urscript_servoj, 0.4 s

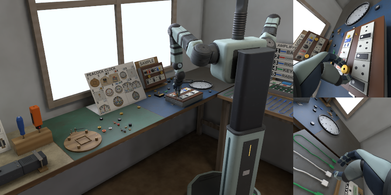R joints 132 41 -30 113 -32 12 -62, 416 -409 114, 1 -1 -100, 98 20 1, 25, tips 13 21 104, 20 58 106, 5 58 105, -8 34 56. L joints 114 5 4 122 -7 43 -21, 431 165 67, -1 -1 -100, -98 22 1, 32, tips 12 -17 104, 20 -62 106, 6 -62 105, -8 -33 55. Torso joints 813. Base. Camera -1131 944 800, 87 -30 -40, -33 -94 -2
servoj([2.3018, 0.7213, -0.5182, 1.9750, -0.5593, 0.2089, -1.0896]) # right
rq_move(177) # right
set_thumb([0.013, 0.021, 0.104]) # right
set_index([0.020, 0.058, 0.106]) # right
set_middle([0.005, 0.058, 0.105]) # right
set_ring([-0.008, 0.034, 0.056]) # right
servoj([1.9861, 0.0940, 0.0648, 2.1326, -0.1238, 0.7521, -0.3609]) # left
rq_move(154) # left
set_thumb([0.012, -0.017, 0.104]) # left
set_index([0.020, -0.062, 0.106]) # left
set_middle([0.006, -0.062, 0.105]) # left
set_ring([-0.008, -0.033, 0.055]) # left
set_torso([0.813])
set_base([0.000, 0.000, 0.0000])

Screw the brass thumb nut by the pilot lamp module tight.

servoj([2.3026, 0.7205, -0.5181, 1.9764, -0.5590, 0.2097, -1.0895]) # right
rq_move(175) # right
servoj([1.9287, -0.0783, 0.3644, 2.0938, 0.7524, 0.6438, 0.7769]) # left
rq_move(152) # left
set_thumb([0.013, -0.017, 0.104]) # left
set_index([0.020, -0.063, 0.106]) # left
set_base([0.000, 0.000, -0.0002])
